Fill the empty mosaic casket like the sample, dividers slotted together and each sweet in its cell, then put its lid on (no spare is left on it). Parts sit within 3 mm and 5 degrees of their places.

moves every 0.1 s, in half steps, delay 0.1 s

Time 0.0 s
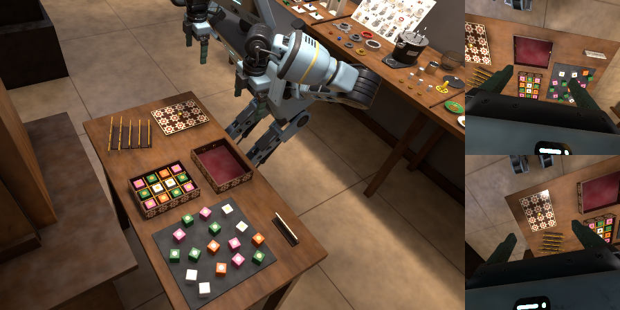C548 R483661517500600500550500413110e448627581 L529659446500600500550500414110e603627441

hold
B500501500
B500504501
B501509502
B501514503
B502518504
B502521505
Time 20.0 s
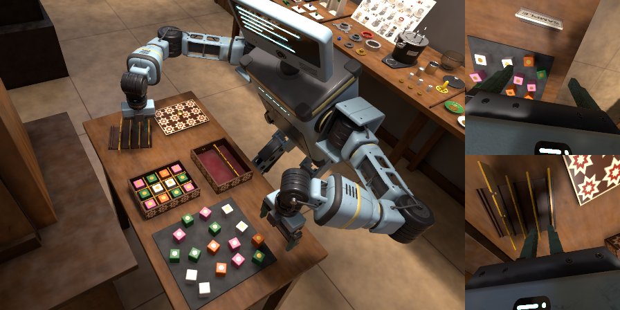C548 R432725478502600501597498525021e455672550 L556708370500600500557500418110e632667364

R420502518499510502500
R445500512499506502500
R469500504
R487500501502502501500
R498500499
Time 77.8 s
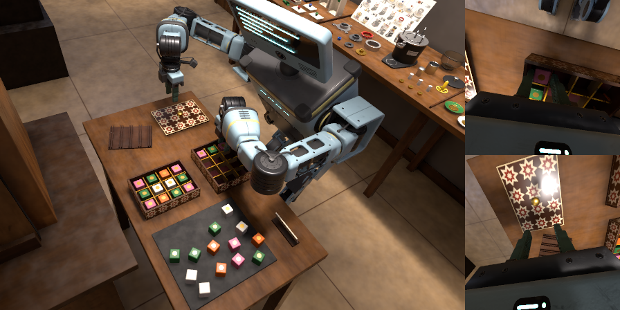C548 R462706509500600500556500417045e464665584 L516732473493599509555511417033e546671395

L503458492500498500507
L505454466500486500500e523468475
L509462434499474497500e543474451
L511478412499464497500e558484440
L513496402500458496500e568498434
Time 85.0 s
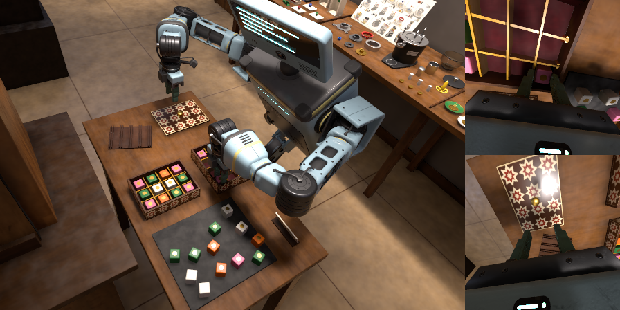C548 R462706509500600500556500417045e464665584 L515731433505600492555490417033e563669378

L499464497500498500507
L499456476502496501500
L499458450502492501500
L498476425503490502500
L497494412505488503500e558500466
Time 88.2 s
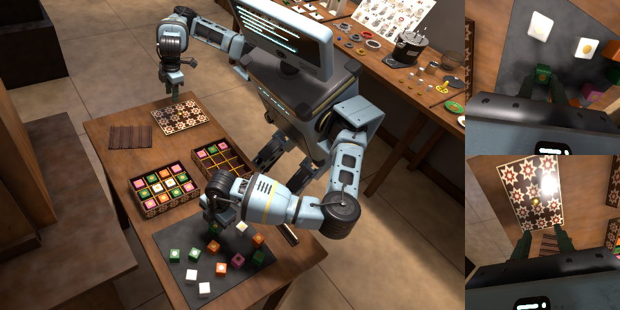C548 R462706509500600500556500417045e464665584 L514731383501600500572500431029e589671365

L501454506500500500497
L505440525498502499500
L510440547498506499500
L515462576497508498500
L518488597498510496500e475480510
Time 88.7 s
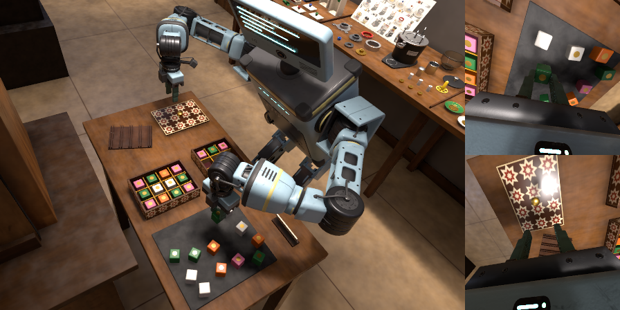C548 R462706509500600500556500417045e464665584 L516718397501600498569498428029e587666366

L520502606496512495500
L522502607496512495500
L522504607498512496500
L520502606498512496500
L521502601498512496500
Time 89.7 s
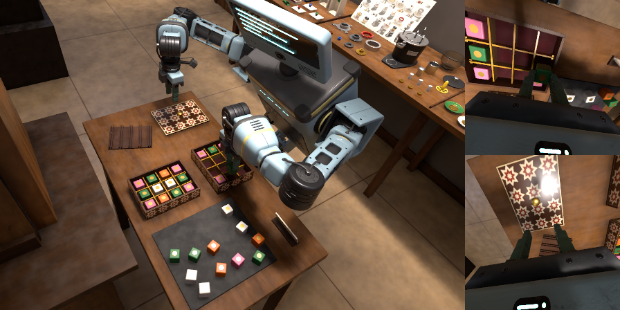C548 R462706509500600500556500417045e464666584 L525719439506600492556490417029e564661379

L500500500
hold
hold
L501514498
L501528498
L500540500
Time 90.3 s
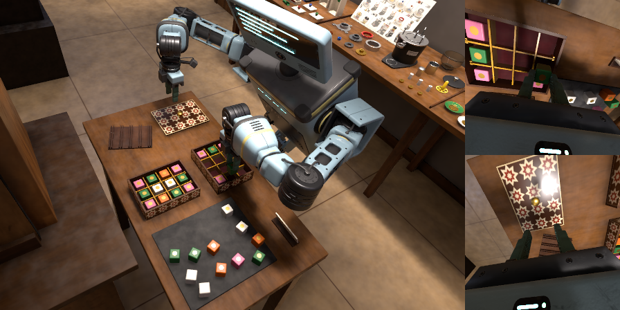C548 R462706509500600500556500417045e464666584 L525722439506600492556491417029e564663378

L500544500
L500540500499500502500
L500532500
L500518500
L500508500500500500504
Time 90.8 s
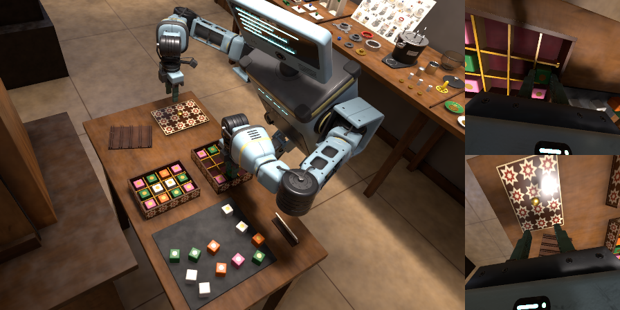C548 R462706509500600500556500417045e464666584 L525731439505600492556490417029e563669378

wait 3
L500500500
hold
hold
L500478500
L500458496500500500507
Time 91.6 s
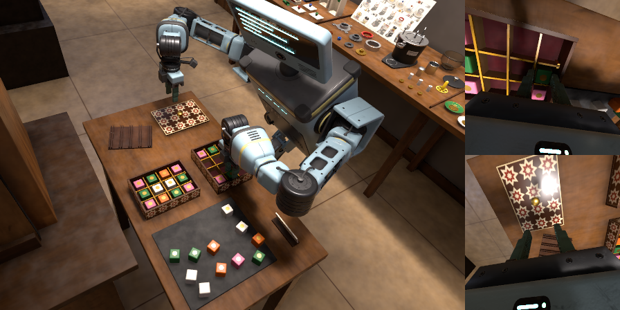C548 R462706509500600500556500417045e464666584 L525731439505600492556490417033e563668378

L503454466502496501500
L507462433502494501500e558478466
L508480410503492502500e579488455
L510496399503492502500e585502457
L510504395502492501500e584512461
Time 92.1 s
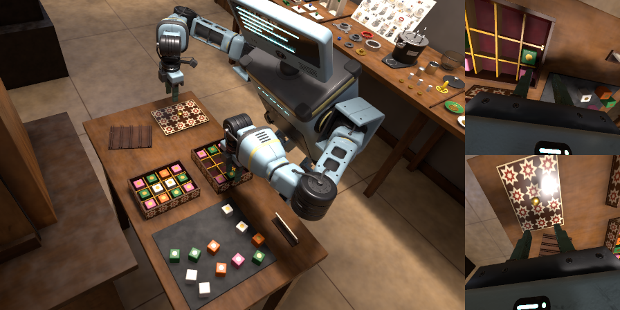C548 R462706509500600500556500417045e464665584 L526722424504600494560493420040e579664369

L510504395502490501500e578506471
L510504395503490502500
L509502394502492504500
L510504395501492503500
L510502395501490503500
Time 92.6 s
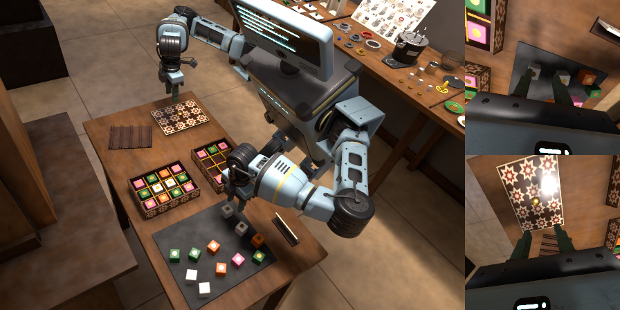C548 R462706509500600500556500417045e464665584 L529723394502600497566496425040e599667363

L510502395502490501500
L509502397502492501500
L507502400502492504500e533500497
L506502409502492504500e520498499
L505500432501494503500
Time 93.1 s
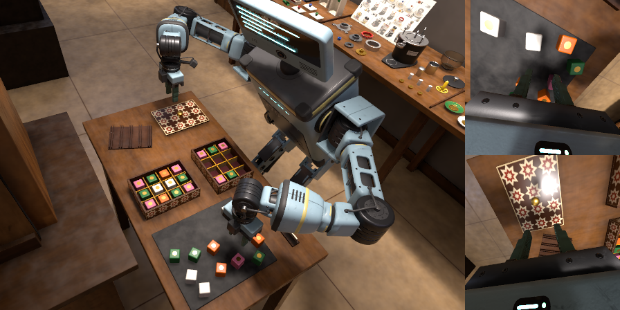C548 R462706509500600500556500417045e464665584 L532724366501600500572499431040e609668362

L504500457499496502500
L503502481
hold
hold
hold
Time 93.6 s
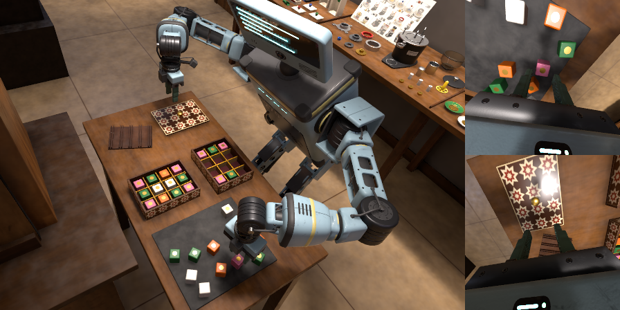C548 R462706509500600500556500417045e464665584 L533724358500600500574500433040e610669362

hold
L500512500501498498500
L500526500501496498500
L500532500
L500530500500498500497
L500520500
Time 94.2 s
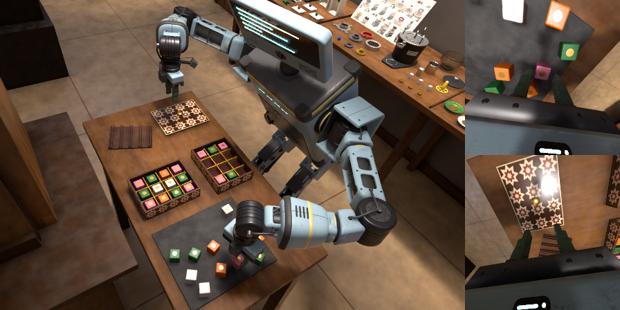C548 R462706509500600500556500417045e464665584 L533729358501600500575499434040e610671362

L500512500500500500497
L500504500500500500497
hold
L500498500500500500497
hold
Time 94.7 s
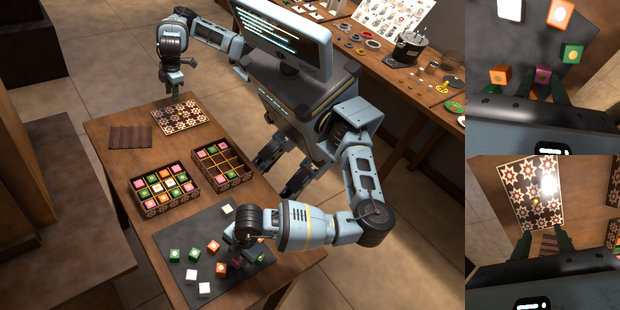C548 R462706509500600500556500417045e464665584 L533732358501600500576499435031e609672362

L500500500500500500497
hold
L500496500500500500497
L500480500
L501458503
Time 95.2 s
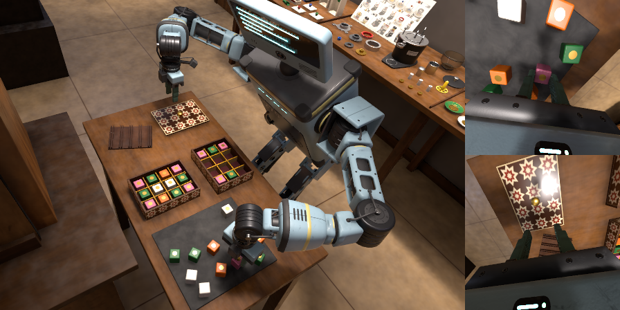C548 R462706509500600500556500417045e464665584 L533731358501600500576499435030e610671362

L501440520500502500497e502472501
L502434542498504499500
L502458568497506498500
L503488592499508497500
L502500604499508497500
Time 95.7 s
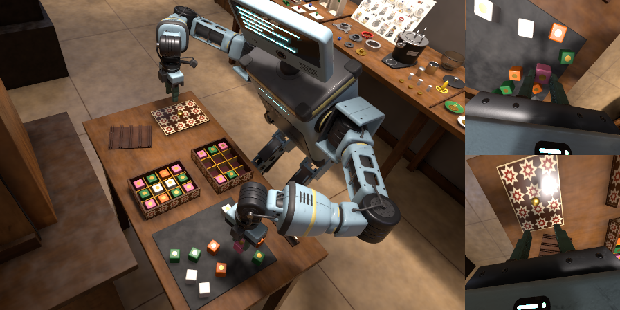C548 R462706509500600500556500417045e464665584 L533718372502600499573498431029e609666362

L501502605498510496500
L501502605498510496500e462488504
L502502604499508497500e455486507
L502502604498508499500e452490508
L502502604498510499500e439492513
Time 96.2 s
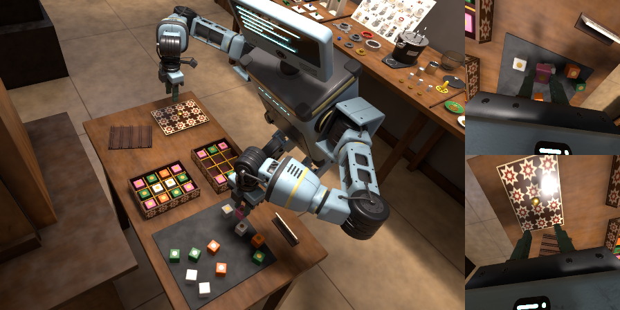C548 R462706509500600500556500417045e464665584 L534718398504600496567495426029e598664364

L502500604499510497500e433488516
L502502604499508497500
L502502604499508497500
L502500604499510497500
L501500598497510498500
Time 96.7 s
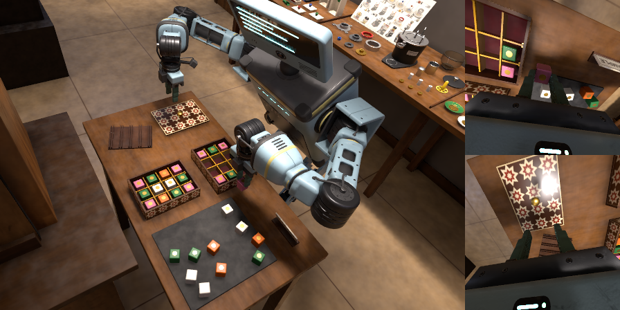C548 R462706509500600500556500417045e464665584 L534719427505600494560492421029e577661371

L501502591498508499500
L500500567
L500500540501502498500
L500500519
hold
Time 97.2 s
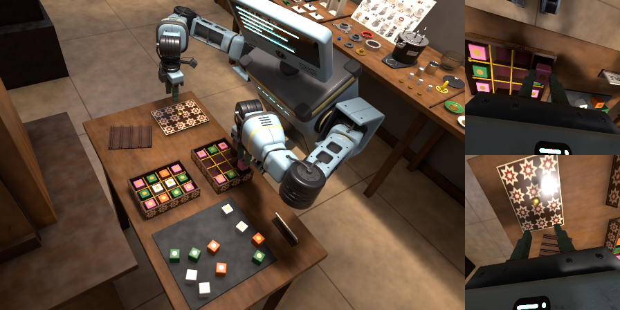C548 R462706509500600500556500417045e464665584 L534719446506600493556490418029e563660379

L500500500
hold
hold
L501514498
L501530498
L500540500500502500500
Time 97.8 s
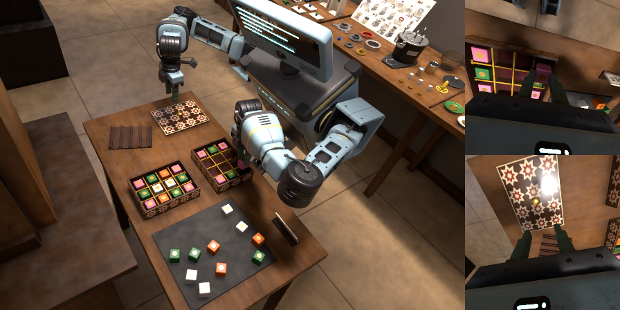C548 R462706509500600500556500417045e464665584 L535721446506600493556491418029e563662379

L500544500e496522500
L500540500e496514502
L500532500e497514501
L500518500
L500510500500500500504
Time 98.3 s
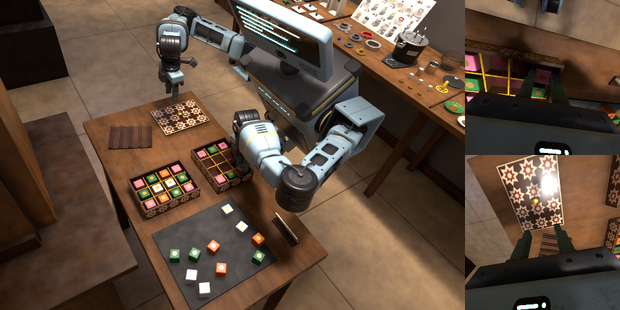C548 R462706509500600500556500417045e464665584 L535731446506600493555491417029e562667379

hold
hold
hold
L500478500
L502456494500498500507
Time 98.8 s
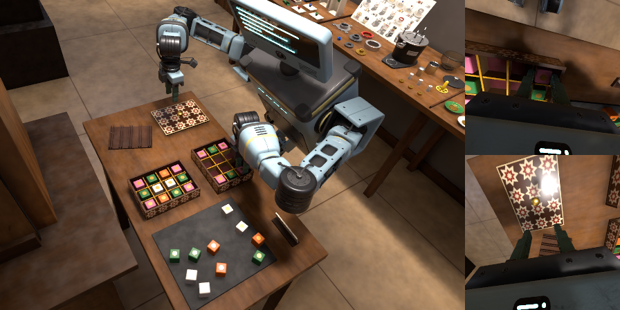C548 R462706509500600500556500417045e464665584 L535731446506600493555491417033e562666379

L507454467502496501500
L514464433502494501500
L519480408502494504500
L521496397502492504500
L522504395503492502500e610510459
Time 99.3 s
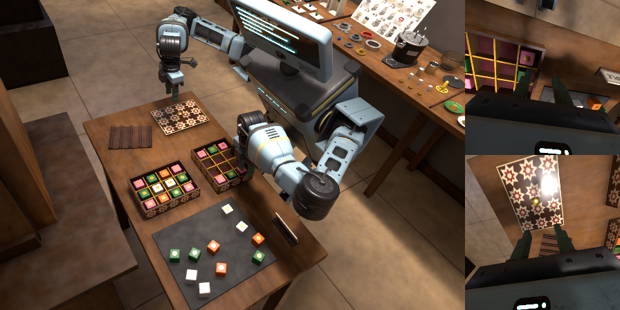C548 R462706509500600500556500417045e464665584 L538722430504600495559493420040e582664368

L521504397502492501500e606508468
L521504397502492501500e603510476
L522506395503492502500e600510485
L520504394502492504500
L519502396502492504500
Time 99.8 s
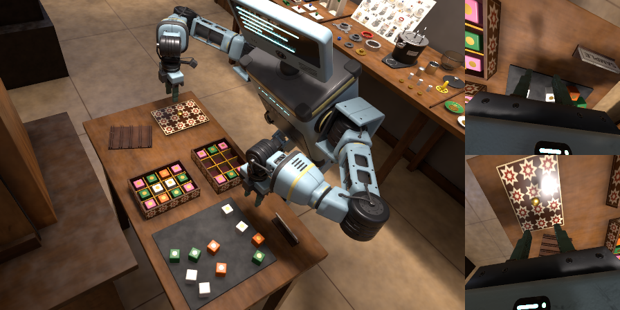C548 R462706509500600500556500417045e464665584 L544723398502600498566497425040e611667362

L519504400502492501500
L518502409502492501500
L513502432
L508502458499498502500
L504500479499498502500
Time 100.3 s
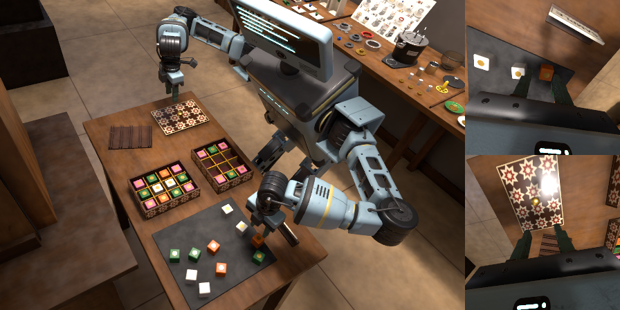C548 R462706509500600500556500417045e464665584 L548724378501600500570499428040e624669363

hold
hold
hold
hold
L499512502
L498524503
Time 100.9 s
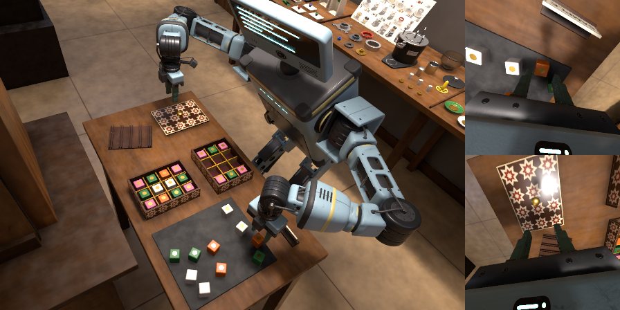C548 R462706509500600500556500417045e464665584 L548725376501600500570499429040e624669363

L498530503
L499530502500500500497
L500522500
L500512500500500500497
L500502500500500500497
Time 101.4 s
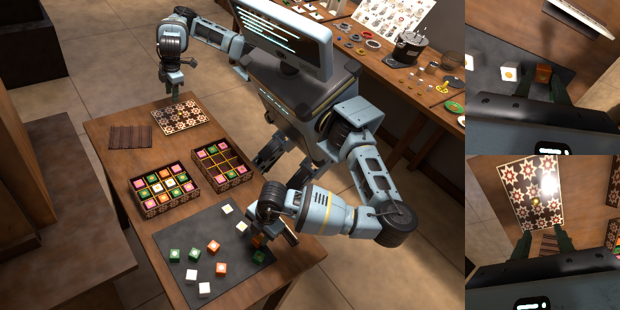C548 R462706509500600500556500417045e464665584 L548731377501600500570499429037e624672363

hold
L500500500500500500497
hold
L500500500500500500497
Le500492500
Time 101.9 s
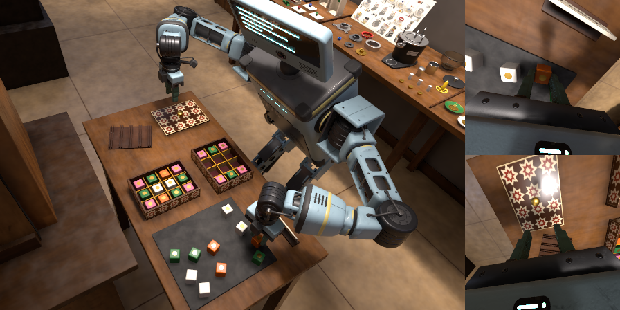C548 R462706509500600500556500417045e464665584 L548731377501600500570499429030e624672363

L500500500500500500497
hold
L500496500
L500478500
L498458503500500500497
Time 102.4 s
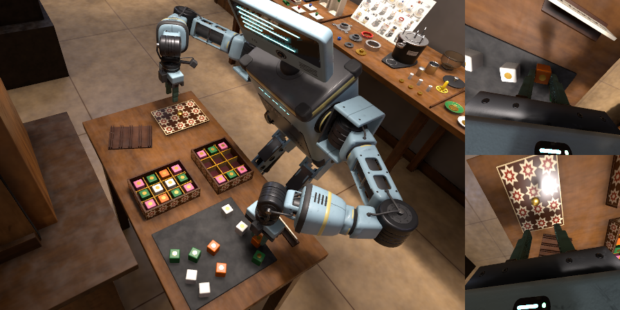C548 R462706509500600500556500417045e464665584 L548730377501600500570499429029e624670363

L489442517
L480438535500502500500
L465460558500504500500
L452488579500506500500e426482497
L446500589501506498500e411484502
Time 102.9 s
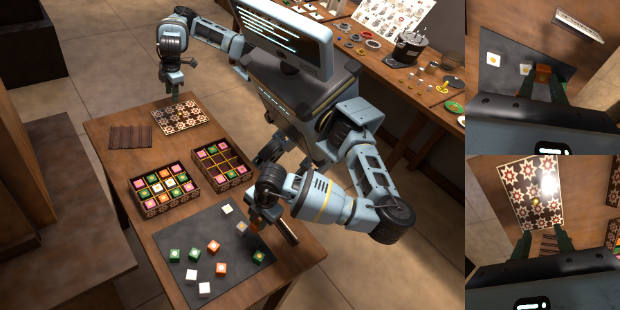C548 R462706509500600500556500417045e464665584 L542718386500600500569500428029e613665362

L445500590500506500500e407488507
L446502589502508501500e409490513
L447502587502508501500
L447502587502506501500
L446502589502506501500
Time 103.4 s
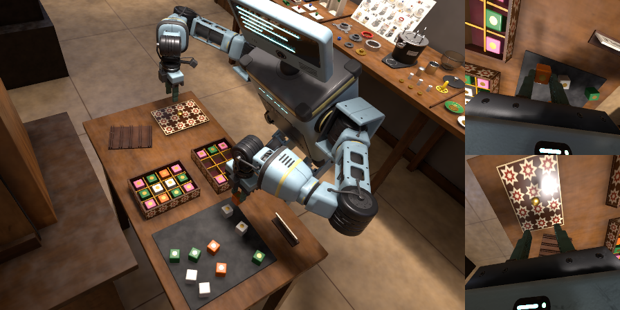C548 R462706509500600500556500417045e464665584 L526719413500600500564500423029e587663366

L446500589500506500500
L446500589500506500500e410490544
L446500589502506501500
L447502587502506501500
L449502584502508501500
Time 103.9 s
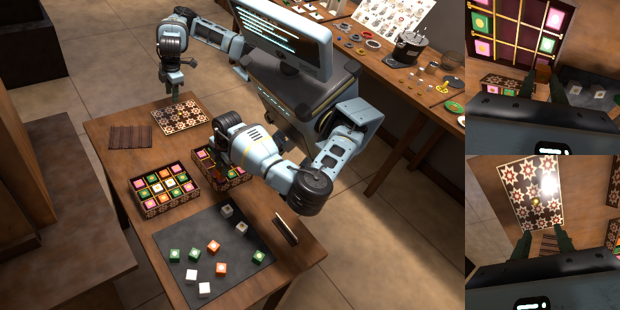C548 R462706509500600500556500417045e464665584 L511719438500600501559500419029e562662380

L454500575
L466500557500504500500
L478500534e476492527
L490500515e490492512
hold
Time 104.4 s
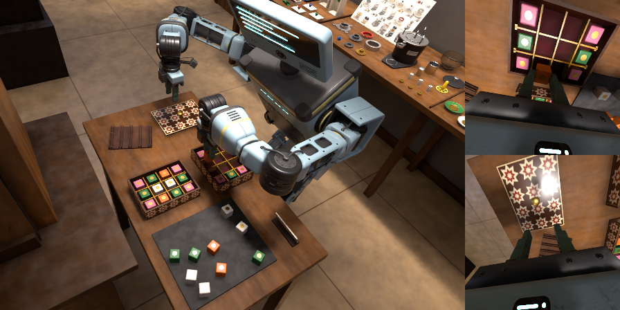C548 R462706509500600500556500417045e464664584 L503719451501600501556500417029e551661390

hold
L498496499501500503500
hold
hold
L501514498
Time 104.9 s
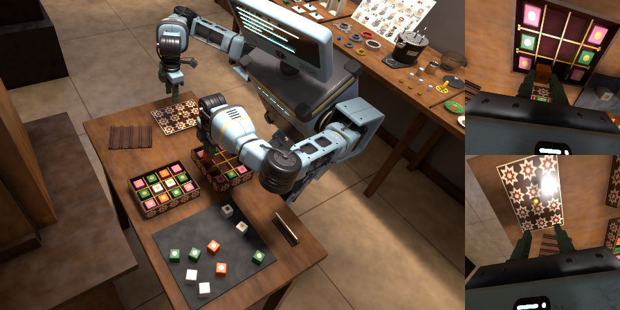C548 R462706509500600500556500417045e464665584 L503719451500600501556501417029e551662390

L501530498499502502500
L499542497
L499544497
L501540498
L500532500
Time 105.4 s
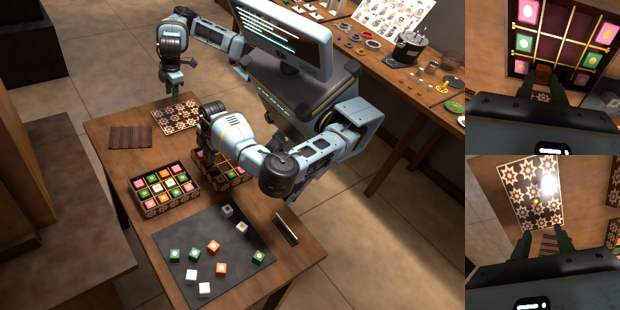C548 R462706509500600500556500417045e464665584 L503729451499600501555501417029e551667389

L499520502
L500508500498500499514
hold
L500500500
hold
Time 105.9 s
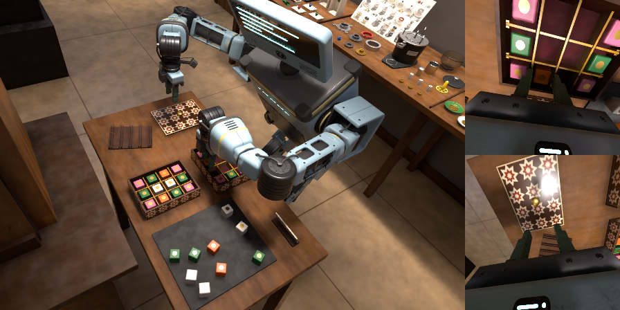C548 R462706509500600500556500417045e464665584 L503732451499600500555500417043e550669390

hold
hold
L500480500
L503462495500500500497
L513454473
L523460446500498500500e542476460
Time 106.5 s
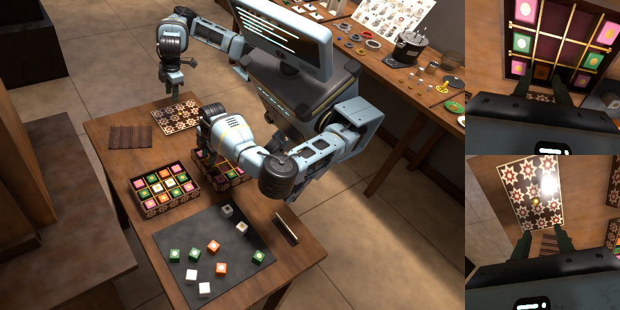C548 R462706509500600500556500417045e464665584 L504724447499600500556500417040e553666388

L531478425e556484450
L536496414e566498445
L538504408501498498500e572506447
L538504408e577504450
L538506408498498499500e575504458
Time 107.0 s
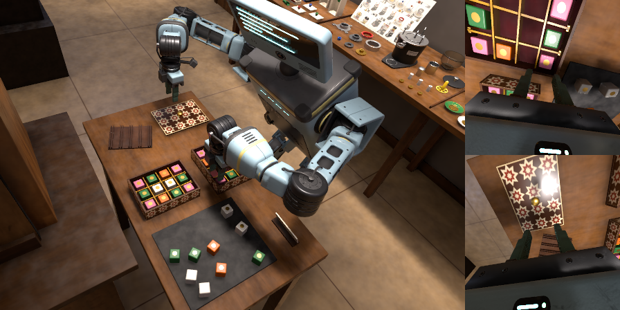C548 R462706509500600500556500417045e464665584 L513723425499600501557501418040e571664373

L539506409e573508464
L536502414498498499500e573506468
L532504423e566500475
L522504443
L513500465
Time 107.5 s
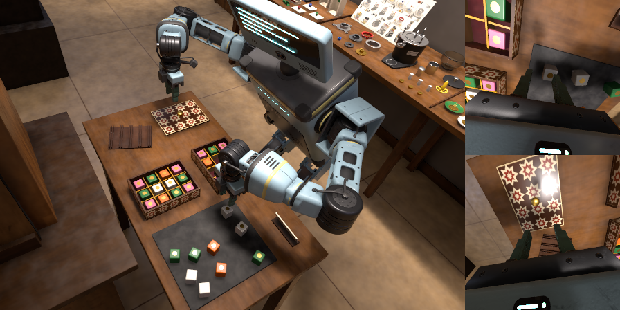C548 R462706509500600500556500417045e464665584 L523724403500600500558500419040e589665365

L505500484
hold
L500500500
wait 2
L498512499501498498500
L498524499501496498500
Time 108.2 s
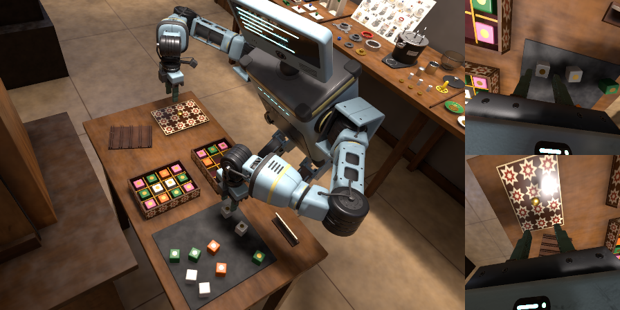C548 R462706509500600500556500417045e464665584 L523725401501600500558499419040e591666365

L499530497
L499528497500498500497
L498520499
L499512502500500500497
hold
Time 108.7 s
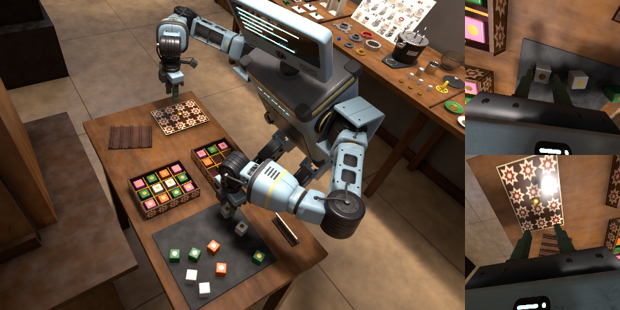C548 R462706509500600500556500417045e464665584 L523731401501600500560499420034e590669365

L500500500499500502497
hold
L500500500500500500497
L500500500
L500500500500500500497
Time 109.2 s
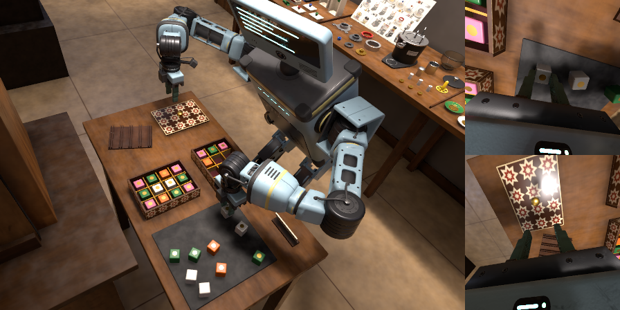C548 R462706509500600500556500417045e464665584 L523731401501600500560499420030e590669365

L500496500
L500478500
L500456504500500500497
L497442524500502500500
L492440550e472466511
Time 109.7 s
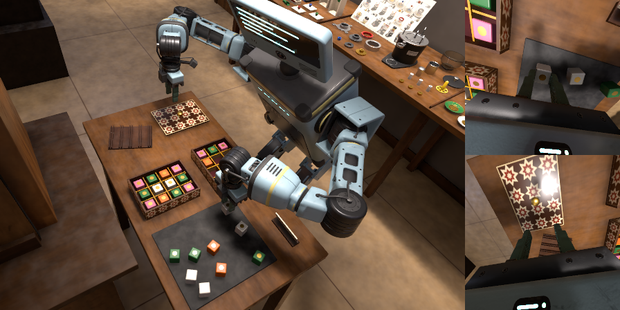C548 R462706509500600500556500417045e464665584 L523723403501600500559499420029e590666365

L485462578e449472520
L481490597501502498500e433486526
L480502606e424492534
L480504609502502501500e421494542
L480502609502504501500e424494544
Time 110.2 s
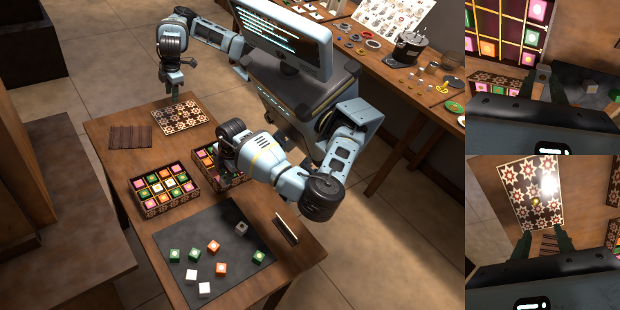C548 R462706509500600500556500417045e464665584 L517719432501600500558500418029e571661374

L480502606
L480502601502502501500
L483502594
L486502570
L492500542500502500500
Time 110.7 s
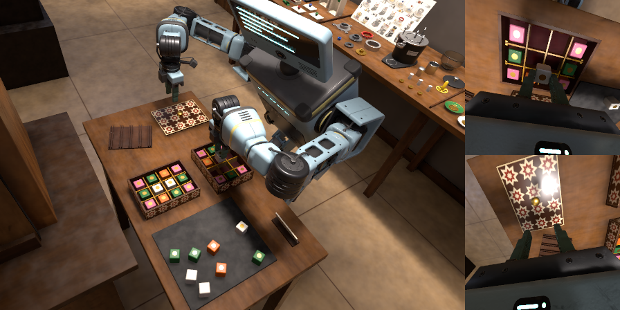C548 R462706509500600500556500417045e464665584 L513719456500600501556500417029e553661388

L497500519
hold
L500500500502500501500
hold
hold
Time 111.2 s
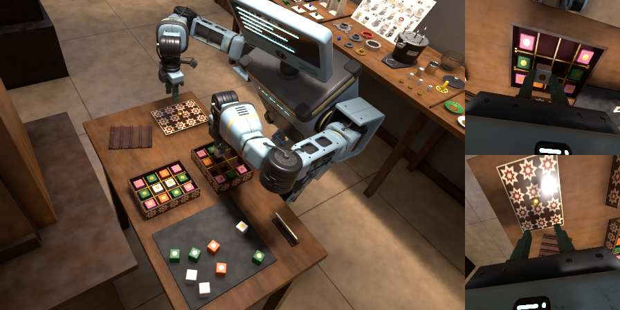C548 R462706509500600500556500417045e464665584 L512719457500600501556501417029e551661390

L500514500
L499528502
L499538502e496512502
L500542500e497516501
L500540500
